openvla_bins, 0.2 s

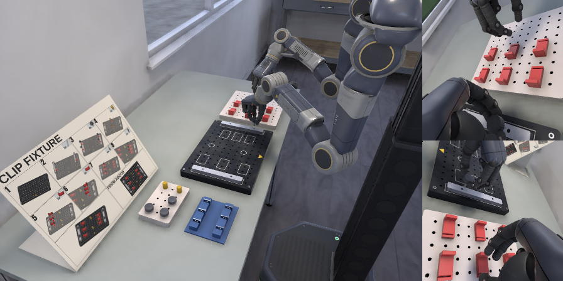R 224 -214 1360, -1 81 59, -77 37 -52, 25, tips 15 27 124, 24 66 125, 7 67 125, -10 40 66, -22 39 60. L 172 -84 1216, -1 80 60, 39 55 -74, 18, tips 15 -30 124, 24 -62 125, 6 -63 125, -10 -43 56, -22 -42 51. Base. Camera 709, 1 -81 -59

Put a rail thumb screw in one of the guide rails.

128 128 128 128 128 128 67 128 128 128 128 128 128 128 128 128 128 128 128 128 128 128 128 129 128 128 128 128 7 128 128 128 128 128 128 128 128 128 128 128 128 128 128 128 128 128 128
